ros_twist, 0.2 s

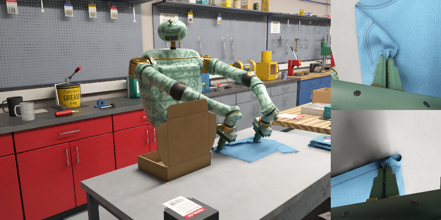R 420 20 24, -40 -5 -91, -91 -10 40, 3. L 455 266 30, -50 12 -86, 83 -22 -52, 3. Base. Camera 1516 -1028 525, -82 54 -19, 55 83 -4

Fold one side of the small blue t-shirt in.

right_twist: {linear: {x: 0.025, y: 0.007, z: 0.003}, angular: {x: 0.00, y: 0.00, z: 0.00}}
right_gripper: {position: 0.006}
left_twist: {linear: {x: 0.000, y: 0.000, z: 0.000}, angular: {x: 0.00, y: 0.00, z: 0.00}}
left_gripper: {position: 0.005}
cmd_vel: {linear: {x: 0.000, y: 0.000}, angular: {z: 0.00}}
